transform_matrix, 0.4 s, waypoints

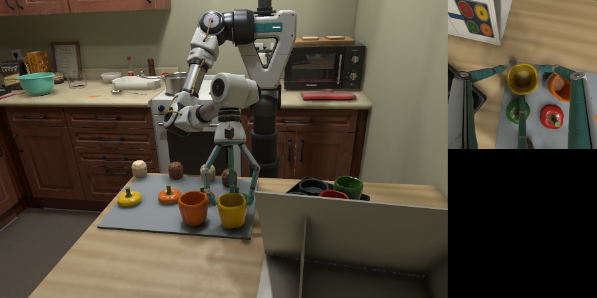R 635 -125 80, 42 2 -91, -42 -88 -21, 89, tips 0 -51 199, 44 25 199, -45 26 199. Base. Camera 1356 -89 544, -91 -7 -40, -5 100 -4
matrix: 0.803 -0.424 0.419 0.635 -0.473 -0.881 0.016 -0.125 0.363 -0.211 -0.908 0.080; gripper: 0.089; thumb: 0.000 -0.051 0.199; index: 0.044 0.025 0.199; middle: -0.045 0.026 0.199
base: 0.000 0.000 0.000

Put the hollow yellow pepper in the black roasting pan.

matrix: 0.803 -0.423 0.420 0.635 -0.473 -0.881 0.017 -0.126 0.363 -0.212 -0.907 0.069; gripper: 0.074; thumb: 0.000 -0.042 0.199; index: 0.035 0.021 0.199; middle: -0.040 0.022 0.199
